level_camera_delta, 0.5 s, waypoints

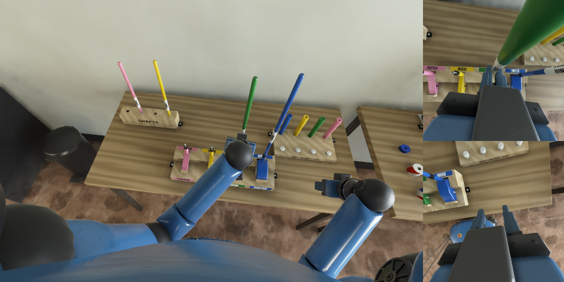R 387 684 237, 4 91 40, 99 0 -11, 41. L 109 671 402, 15 76 63, 97 0 -24, 11. Base. Camera 872, 0 85 52, 100 0 0

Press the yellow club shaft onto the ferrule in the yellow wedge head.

R500500500 L499500498500500500524 B500500500
